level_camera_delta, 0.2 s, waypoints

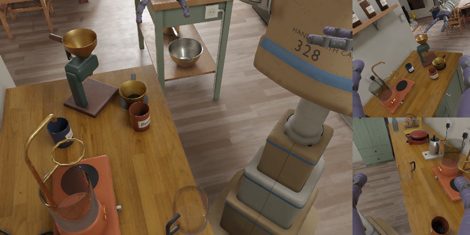R -38 486 825, 6 30 -95, -99 12 -2, 121, tips 0 -69 146, 0 69 147. L 274 335 504, -83 15 54, 55 37 75, 126, tips 0 75 146, 0 -74 147. Camera 897, 0 75 67, 100 0 0

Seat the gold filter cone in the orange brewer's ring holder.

R491528505510488523492t500504502i500492502 L500500500500500500500
